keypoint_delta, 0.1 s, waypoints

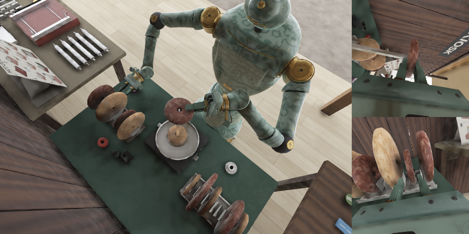R -292 941 594, -68 12 -72, -72 1 69, 36. L 67 634 334, -98 1 -21, 0 -100 -2, 18. Base. Camera 1018, 3 90 43, 100 -3 0

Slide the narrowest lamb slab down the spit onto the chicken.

R500500500501499501501501501 L500509502500517497500482496 B500500499
